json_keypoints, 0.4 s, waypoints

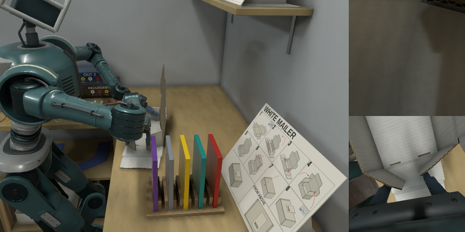R 363 -47 49, 8 24 -97, 95 -30 1, 77. L 476 218 44, 84 -28 -47, 31 95 -1, 2. Base. Camera 294 -1061 664, 19 88 -44, 98 -20 2
{"right": {"points": [353.0, -75.5, 165.4, 316.9, -32.0, 49.0, 409.3, -61.0, 49.8]}, "left": {"points": [375.5, 251.0, 100.6, 479.4, 228.3, 44.0, 472.6, 207.2, 44.2]}, "base": [0.0, 0.0, 0.000]}

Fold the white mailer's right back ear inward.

{"right": {"points": [374.6, -13.9, 166.9, 335.9, 26.5, 49.6, 430.8, -4.3, 50.2]}, "left": {"points": [374.8, 251.1, 95.4, 479.7, 227.6, 41.2, 473.7, 208.5, 41.5]}, "base": [0.1, 0.0, 0.000]}
